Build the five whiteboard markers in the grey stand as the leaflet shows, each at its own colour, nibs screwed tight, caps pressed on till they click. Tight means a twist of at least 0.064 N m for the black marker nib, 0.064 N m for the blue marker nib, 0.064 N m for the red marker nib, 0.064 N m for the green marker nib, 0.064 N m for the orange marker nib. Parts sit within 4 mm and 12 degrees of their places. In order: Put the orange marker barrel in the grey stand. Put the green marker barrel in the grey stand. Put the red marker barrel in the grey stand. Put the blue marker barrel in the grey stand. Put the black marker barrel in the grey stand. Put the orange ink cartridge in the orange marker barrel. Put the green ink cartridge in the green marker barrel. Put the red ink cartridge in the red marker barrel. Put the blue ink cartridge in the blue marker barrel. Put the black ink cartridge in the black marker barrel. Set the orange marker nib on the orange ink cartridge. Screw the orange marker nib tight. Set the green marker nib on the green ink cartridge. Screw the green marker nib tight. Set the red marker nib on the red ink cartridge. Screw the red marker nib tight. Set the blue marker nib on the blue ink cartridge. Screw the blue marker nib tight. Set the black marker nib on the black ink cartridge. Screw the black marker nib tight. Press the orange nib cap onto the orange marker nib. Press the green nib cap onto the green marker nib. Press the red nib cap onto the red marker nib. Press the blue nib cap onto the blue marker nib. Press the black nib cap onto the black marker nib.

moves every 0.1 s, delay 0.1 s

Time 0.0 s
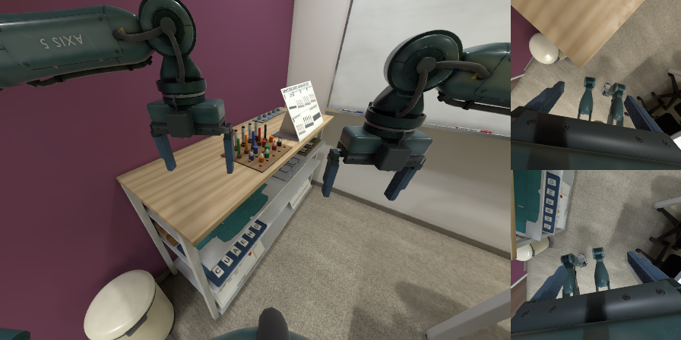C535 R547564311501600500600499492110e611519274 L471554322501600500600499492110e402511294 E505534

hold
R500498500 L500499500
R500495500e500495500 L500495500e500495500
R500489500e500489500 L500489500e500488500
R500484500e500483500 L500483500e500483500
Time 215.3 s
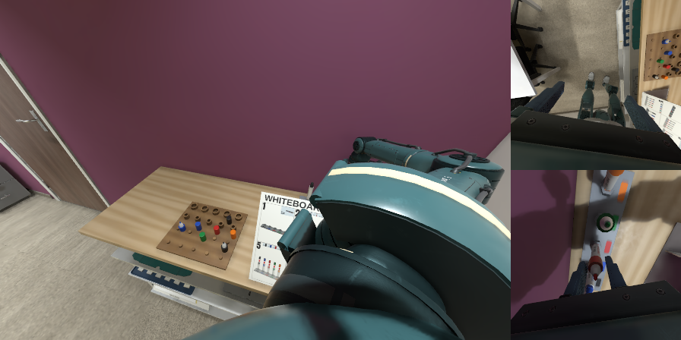C536 R595632386500600500524500403034e596557313 L404556257501600500561499579110e389511184 E448536

R500500500500447499500
R500500500501447500500
R500500500501446500500
R501500500500446500500e500502499
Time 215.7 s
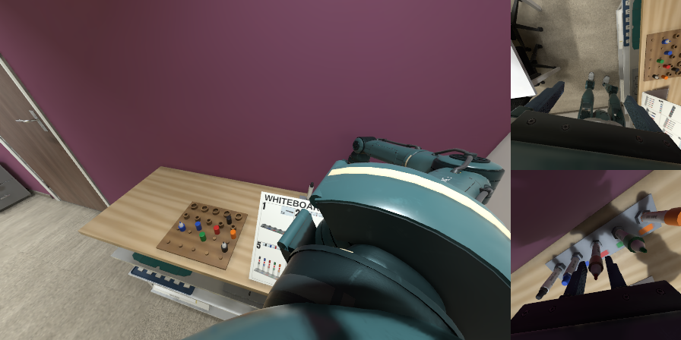C536 R595632386500600500587500450034e596557313 L404556257501600500561499579110e390511184 E448536

R500500500500447500500
R500500501500447500500
R500500500501446499500
R500500500501446499500
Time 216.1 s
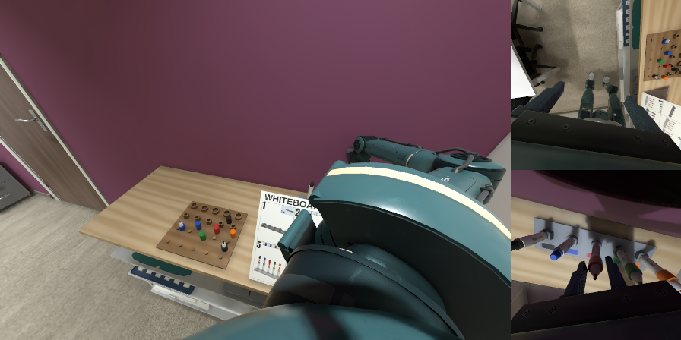C536 R596631386500600500596500528034e596557314 L404555257501600500561499579110e390511184 E448536

R500500500500447500500
R500500500500447500500e500502499
R500500500501446500500
R500500500501446500500
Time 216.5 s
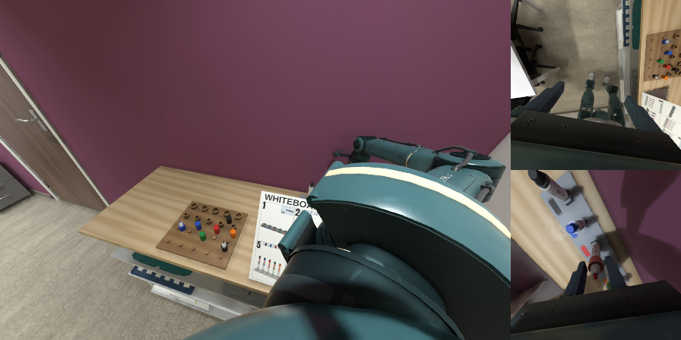C536 R596631386500600500547500588034e596556314 L404555257501600500561499579110e390511184 E448536

R500500500500447499500
R500500500500450499500
R500500500500469500500
R500500500500489500500
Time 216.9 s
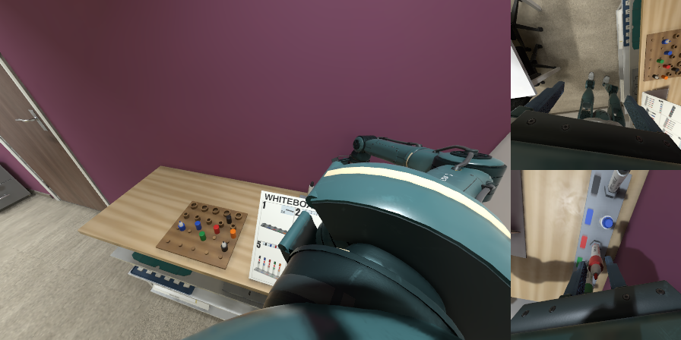C536 R595631386500600500479500598034e596556314 L404555257501600500561499579110e390511184 E448536

hold
R500500500500500500486
hold
hold
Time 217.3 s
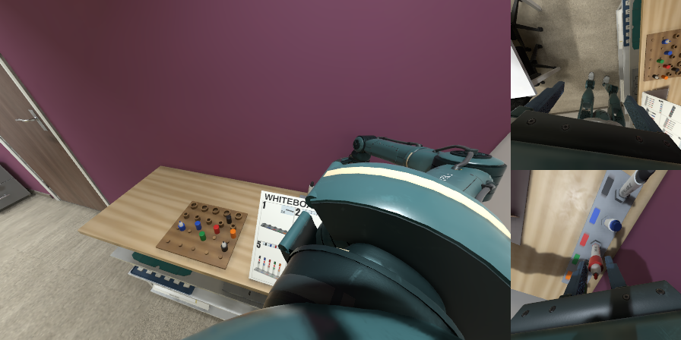C536 R595631386500600500461500592032e596555314 L404555257501600500561499579110e390511184 E448536

hold
R500500500500504500500
R500500500500523500496e500504498
R500500500500542500500
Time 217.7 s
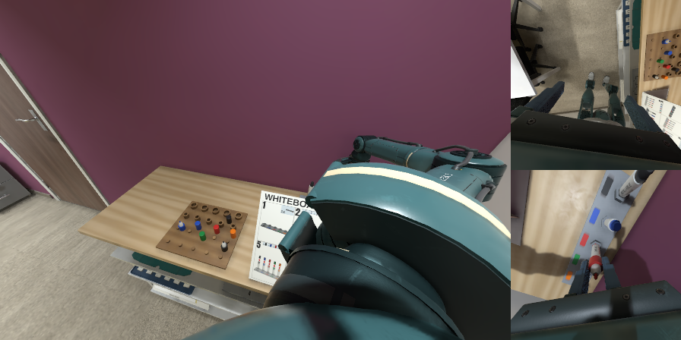C536 R595631386500600500463500593024e596555314 L404555257501600500561499579110e390511184 E448536

R500500500500551500500
R500500500500553500500
R500500500500554500500
R500500500499554501500e500502499
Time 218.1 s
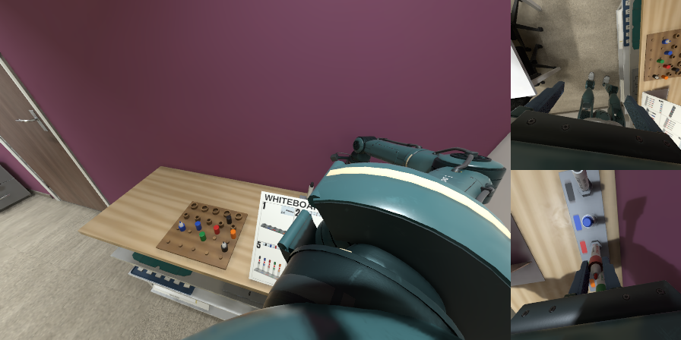C536 R595632386500600500522500598024e597557313 L405555257501600500561499579110e390511184 E448536

R500500500499553501500
R500500500499553500500
R499500500500554500500
R500500500500554500500e500503499
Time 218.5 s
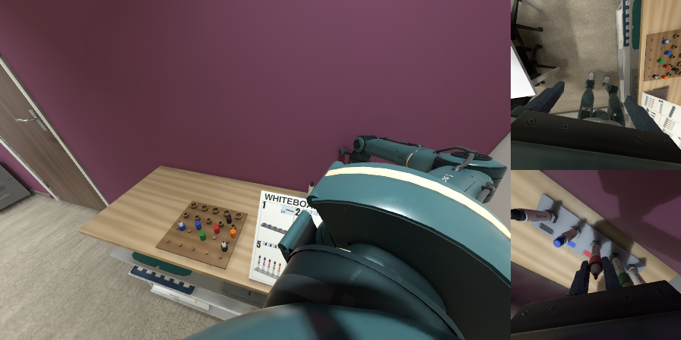C536 R596631386500600500586500552024e596556314 L404554257501600500561499579110e390511184 E448536

R500500500500553501500
R500501500500554501500
R500501500500554500500
R499501500499553500500
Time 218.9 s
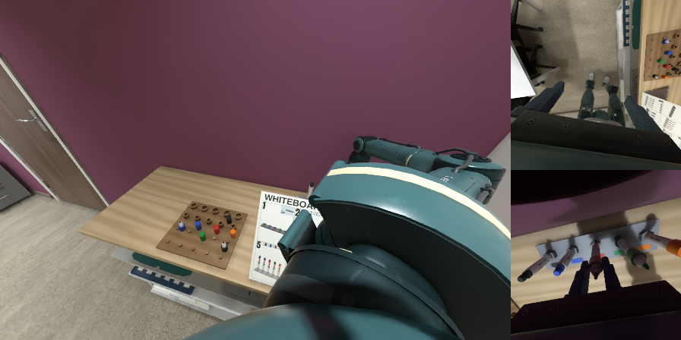C536 R596632386500600500597500474024e596557313 L405555257501600500561499579110e390511184 E448536

R500501500500553501500e500504500
R500501500500554501500
R500501500500554501500
R500501500500553500500
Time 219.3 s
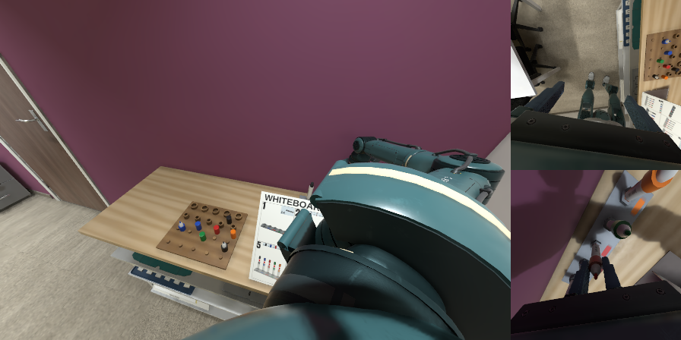C536 R596632386500600500539500408024e596557314 L404555257501600500561499579110e390511184 E448536

R500501500500553500500
R500501500500550501500e500504500
R500501500500532501500
hold
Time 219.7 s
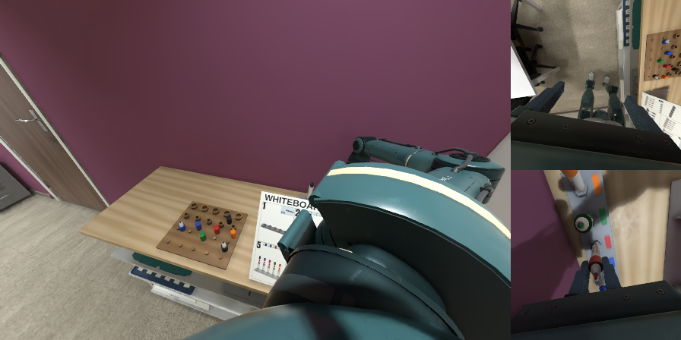C536 R596632386500600500463500407024e596558313 L405555257501600500561499579110e390511184 E448536

hold
R500501500500500500500
hold
hold
R500501500500500500510
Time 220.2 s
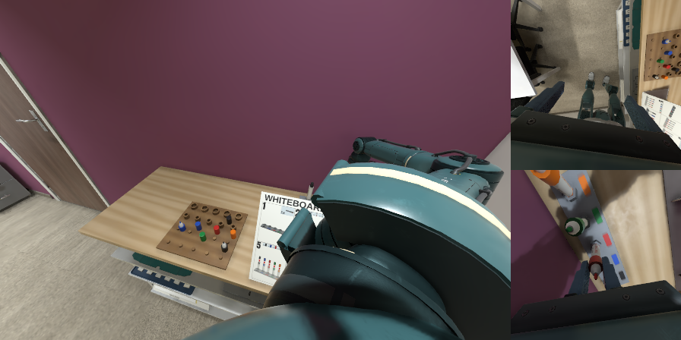C536 R596632386500600500454500411024e596558313 L404556257501600500561499579110e390511184 E448536

hold
hold
hold
R500499500500496500500
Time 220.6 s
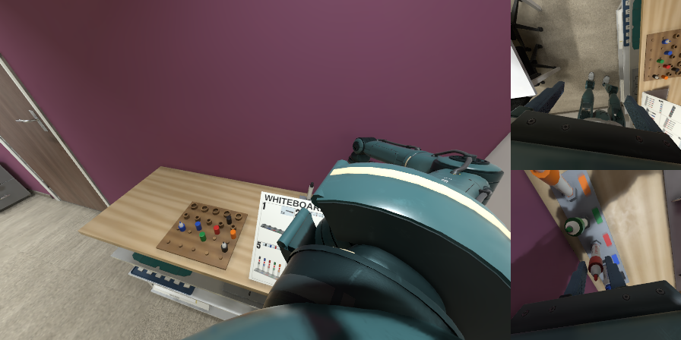C536 R595633386500600500454500411034e596558313 L404556257501600500561499579110e390511184 E448536

R500500500500478500500
R500500500500458500500
R500500500500448500500
R500500501501446500500
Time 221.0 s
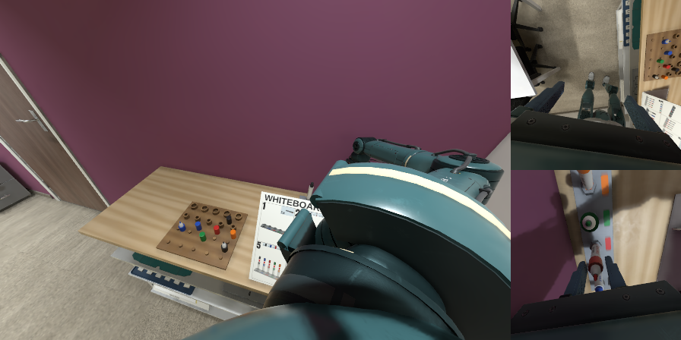C536 R595632386500600500494500400034e596558313 L404556257501600500561499579110e390511184 E448536

R500500501501446500500e500503500
R500500500500447500500
R500500500500447500500
R500500500500446500500
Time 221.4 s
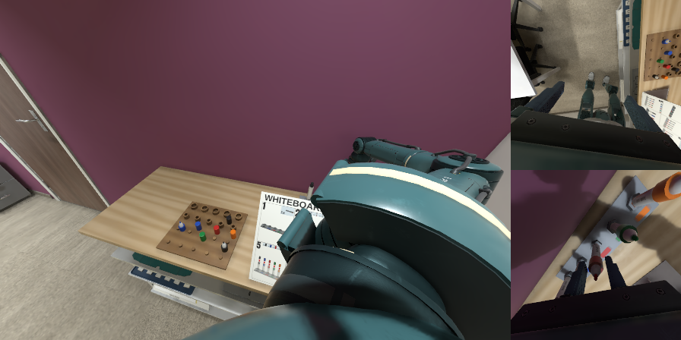C536 R596632386500600500568500427034e596558313 L404556257501600500561499579110e389511184 E448536

R500499500501446500500
R500500500501447500500e501502498
R500500500500447500500
R500500500500446499500
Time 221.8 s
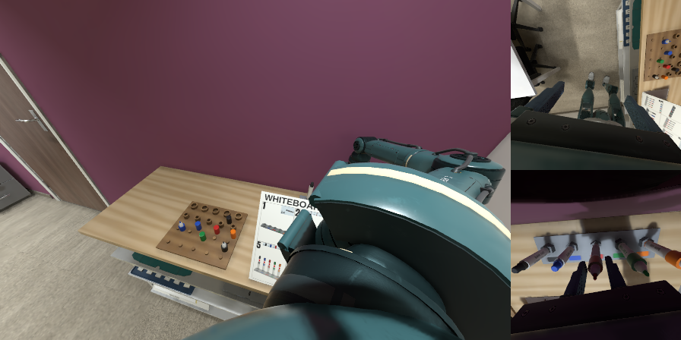C536 R596632386500600500599500488034e596557313 L404555257501600500561499579110e390511184 E448536

R500499500501446499500
R500500500501447500500
R500500500500447500500e499502501
R500500500500446500500
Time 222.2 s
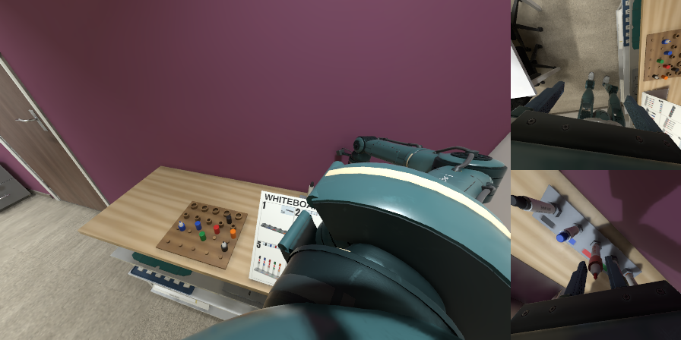C536 R596632386500600500571500571034e597556314 L404555257501600500561499579110e390511184 E448536

R500500500500446500500
R500501500501447499500
R500500500501447500500
R500500500500450500500e500502499
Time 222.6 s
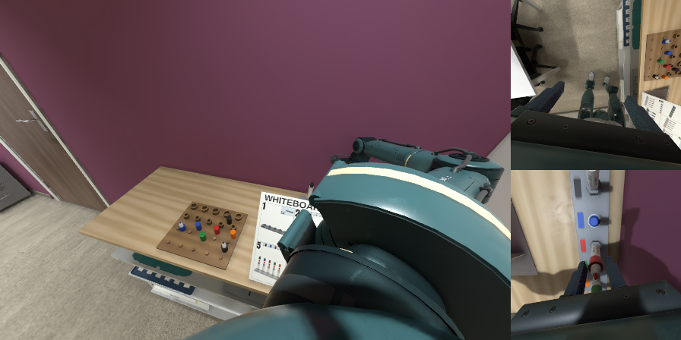C536 R595633386500600500498500600034e596557314 L405556257501600500561499579110e390511184 E448536

R500500500500469500500
R500500500500489500500
hold
R500500500500500500486
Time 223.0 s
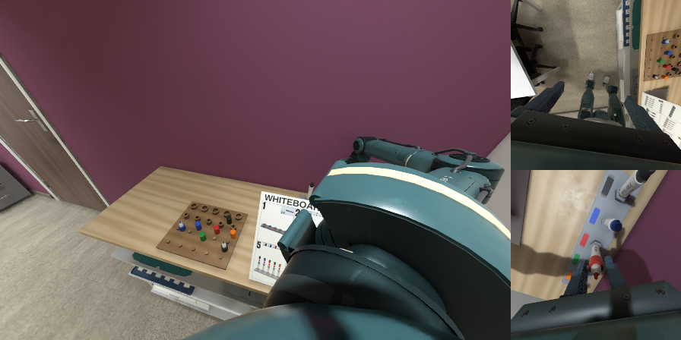C536 R596632386500600500461500592034e596557314 L404555257501600500561499579110e390511184 E448536

hold
hold
hold
R500500500500504500500
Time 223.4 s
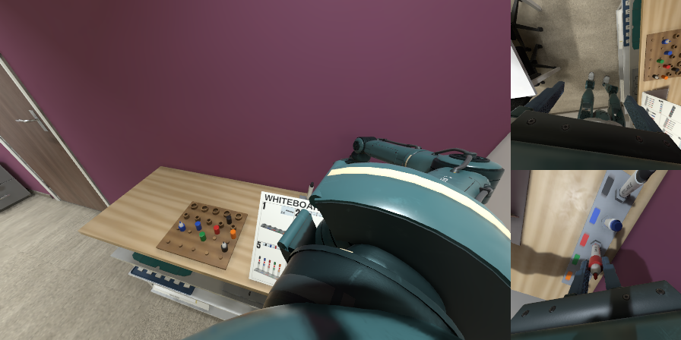C536 R596632386500600500461500592024e596557314 L404555257501600500561499579110e390511184 E448536

R500500500500522500500
R500500500500542500500
R500500500500552500500
R500500500500554500500e500503501
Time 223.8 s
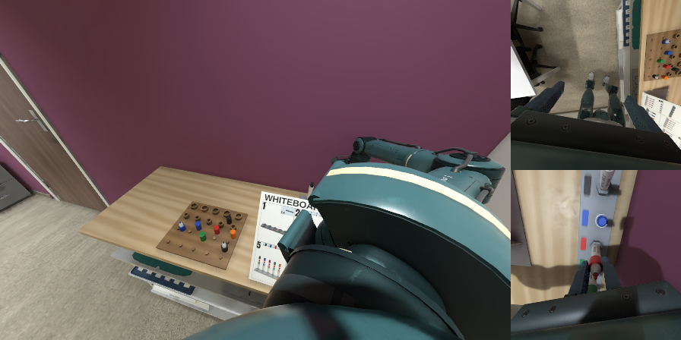C536 R596632386500600500492500600024e596557314 L404555257501600500561499579110e390511184 E448536

R500500501500553500500
R500500500500553500500
R500500500500554500500
R500500500500554500500
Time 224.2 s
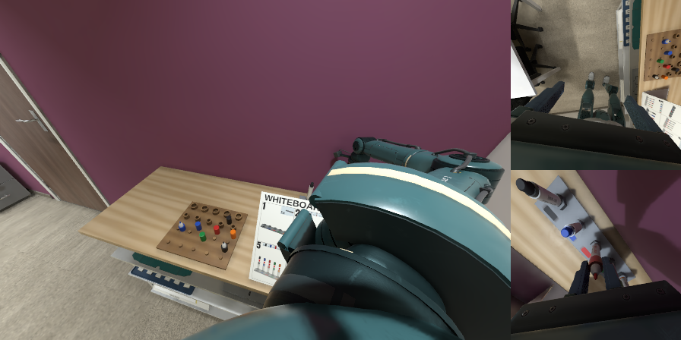C536 R595632386500600500574500568024e596557314 L404556257501600500561499579110e390511184 E448536

R500500500499553501500e500503499
R500500500499553501500
R500500500500554500500
R500500500500554500500
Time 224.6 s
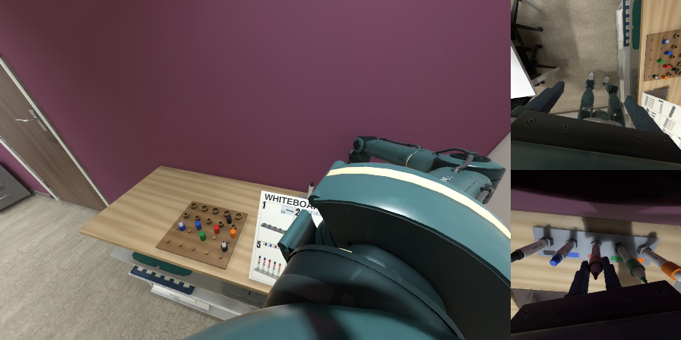C536 R596632386500600500600500494024e596557313 L404555257501600500561499579110e390511184 E448536

R500500500500554500500e500502499
R500500500499553500500
R500501500500553501500
R500501500500554501500
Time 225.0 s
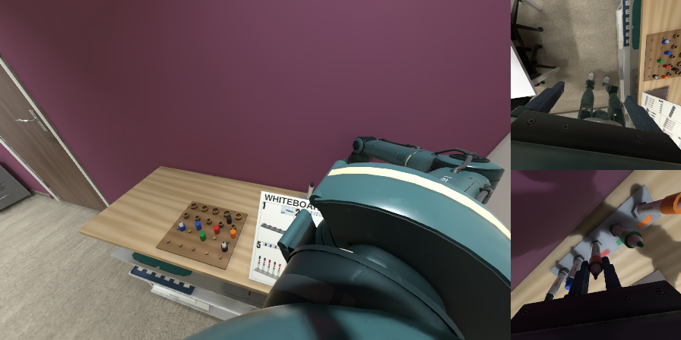C536 R595632386500600500572500431024e596557314 L405555257501600500561499579110e390511184 E448536

R500500500500554500500e500502500
R500501500499553500500
R500501500500553501500
R500501500500550501500
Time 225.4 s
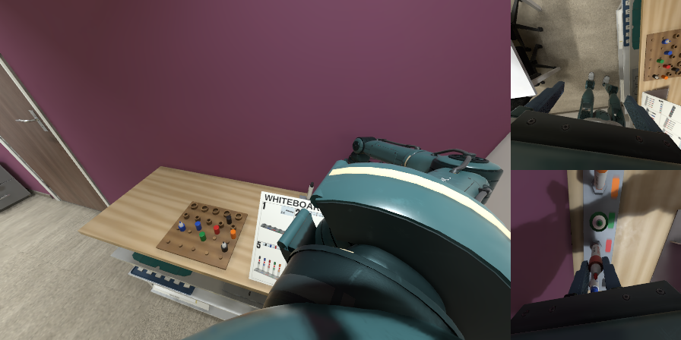C536 R596632386500600500490500400024e596558314 L404555257501600500561499579110e390511184 E448536

R500501500500532500500
hold
hold
hold
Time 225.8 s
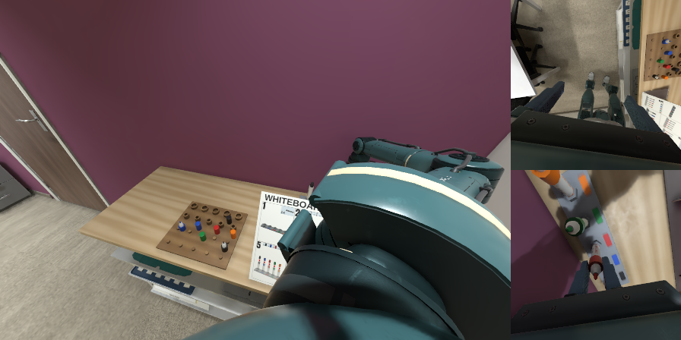C536 R596632386500600500454500411024e596557314 L404555257501600500561499579110e390511184 E448536

R500500500500500500510
hold
hold
hold
R500500500500488500500
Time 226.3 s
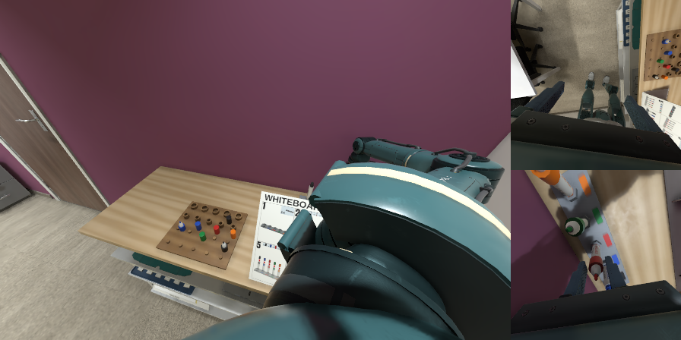C536 R596632386500600500454500411034e596557314 L404555257501600500561499579110e390511184 E448536

R500500500500467500500e500503499
R500500500500452500500
R500500500500447500500
R500500500500446500500
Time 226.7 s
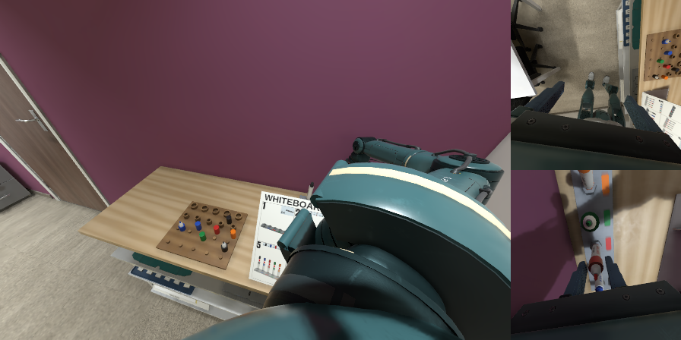C536 R595632386500600500494500400034e596558313 L404555257501600500561499579110e390511184 E448536

R500500500501446500500
R500500500501447500500e501502498
R500500500500447500500
R500500501500446500500
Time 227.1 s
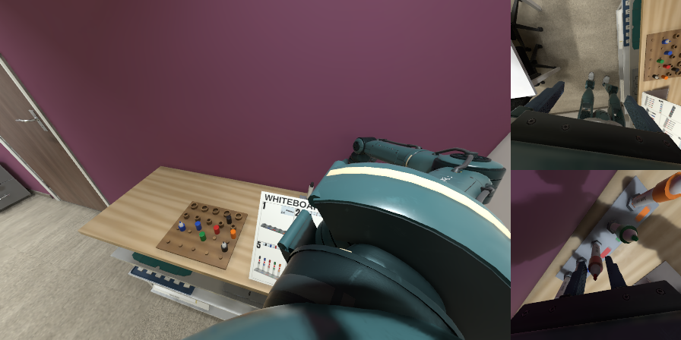C536 R596632386500600500568500427034e597557313 L404555257501600500561499579110e390511184 E448536

R500500501500446500500
R500500500500447500500
R500500500501447500500e500502500
R500500500501446500500
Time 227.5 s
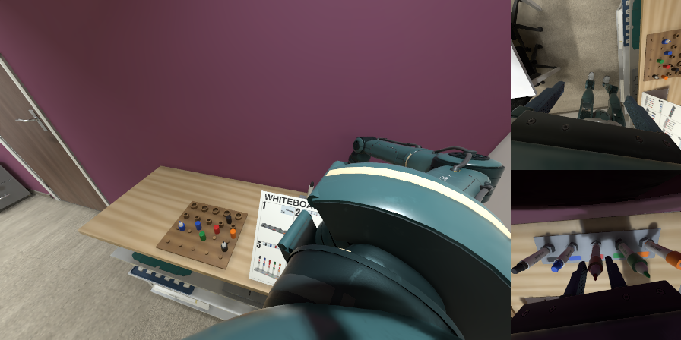C536 R595632386500600500600500498034e596556314 L404555257501600500561499579110e390511184 E448536

R500500499500446499500
R500500500500446499500
R499500500501447500500e501502498
R500500500501447500500
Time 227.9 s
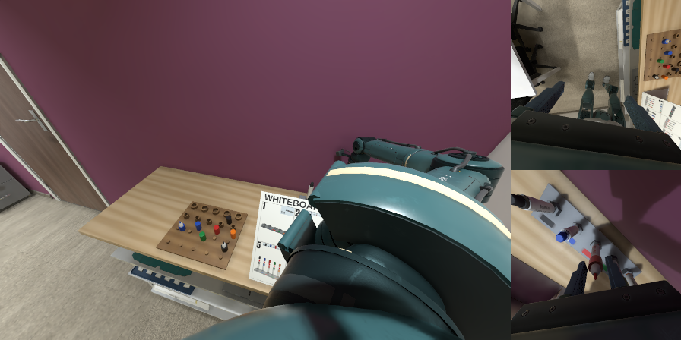C536 R595632386500600500570500571034e596557314 L405555257501600500561499579110e390511184 E448536

R500500500500446500500
R500500500500458500500
R500500500500480500500
hold
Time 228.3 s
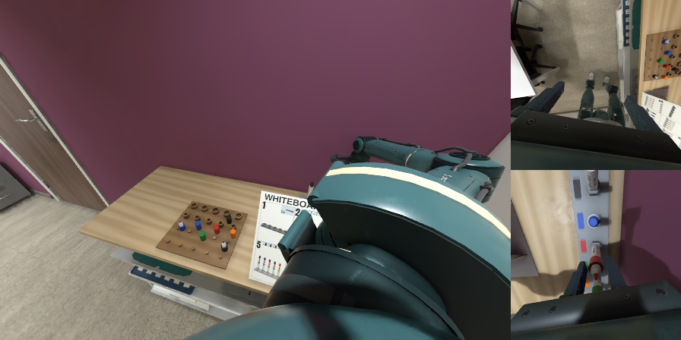C536 R595632386500600500504500600034e596556314 L404555257501600500561499579110e390511184 E448536

hold
R501500500500500500497
hold
R500500500500500500497
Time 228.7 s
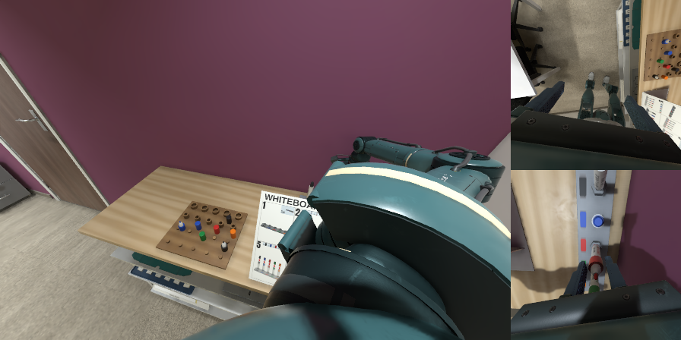C536 R595632386500600500500500600031e596556314 L404555257501600500561499579110e390511184 E448536

hold
R500500500500500500497
R500500500
R500500500500500500497
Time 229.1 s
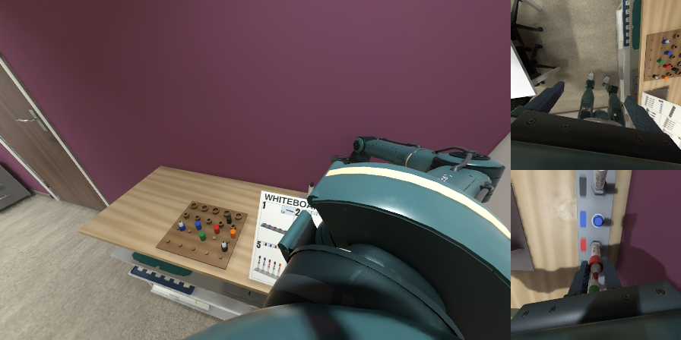C536 R596632386500600500500500600025e596556314 L404555257501600500561499579110e390511184 E448536

hold
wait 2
R500500500500512500500
R500500500500534500500e500502500
R500500500500548500500
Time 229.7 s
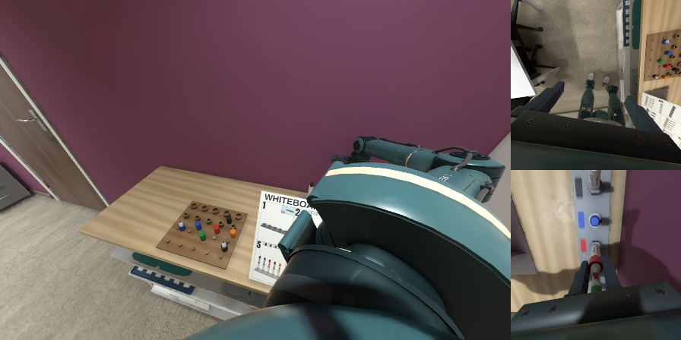C536 R596632386500600500514500599024e596556314 L404555257501600500561499579110e390511184 E448536

R500500500500553500500
R500500500499553500500e500502499
R500500500499553500500
R500500500500554500500
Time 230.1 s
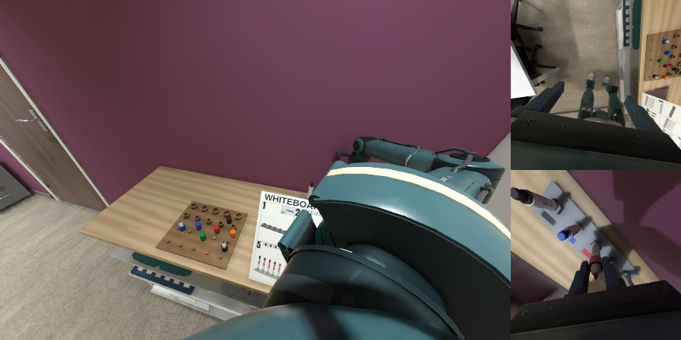C536 R596632386500600500579500561024e596556314 L404555257501600500561499579110e390511184 E448536

R500500500500554500500
R500501500499553500500
R500501500499553501500e499502500
R500501500500553500500
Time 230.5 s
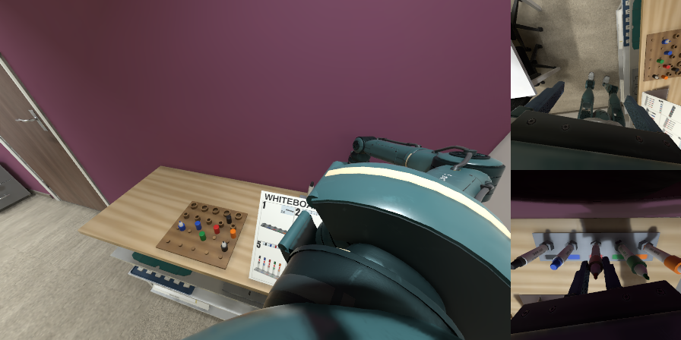C536 R595632386500600500599500485024e596556314 L404555257501600500561499579110e390511184 E448536

R500501500500553500500
R500501500500553500500e500503501
R500501500500554501500
R500501500500554501500
